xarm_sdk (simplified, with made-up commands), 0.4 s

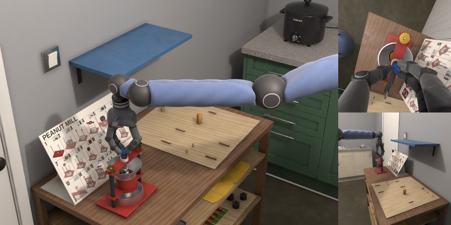R 1102 -225 1036, -1 1 -100, 98 -20 -1, 10, tips 0 -16 176, 15 16 178, -15 17 178. Base. Camera 760 1350 2129, 9 -86 -51, -99 -10 -1
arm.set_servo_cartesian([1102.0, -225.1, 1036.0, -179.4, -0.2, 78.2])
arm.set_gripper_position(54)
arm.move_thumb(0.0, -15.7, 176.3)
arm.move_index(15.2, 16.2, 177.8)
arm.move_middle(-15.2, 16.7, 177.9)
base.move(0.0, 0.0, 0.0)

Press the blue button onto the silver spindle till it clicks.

arm.set_servo_cartesian([1101.6, -224.8, 1036.4, -179.4, -0.1, 78.1])
arm.set_gripper_position(0)
arm.move_thumb(0.0, -7.7, 173.1)
arm.move_index(15.2, 10.9, 176.1)
arm.move_middle(-15.2, 9.2, 175.2)
